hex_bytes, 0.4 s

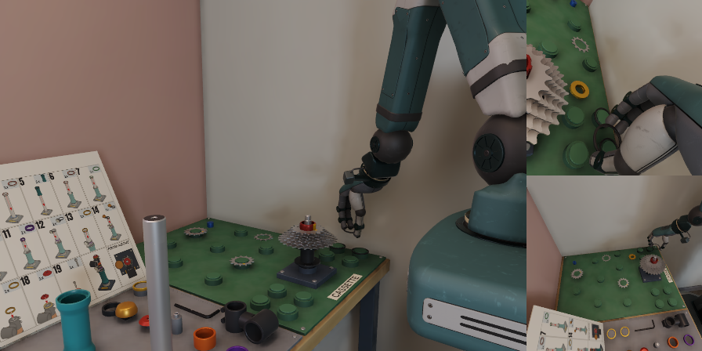R 198 316 933, -1 100 2, -28 -2 96, 36, tips 15 21 125, 21 71 125, 4 71 125. Base. Camera 405, 0 20 98, 100 1 0

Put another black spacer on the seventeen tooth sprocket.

8C47E649B7F47FC7B1C98800800800800800800800800800800800800
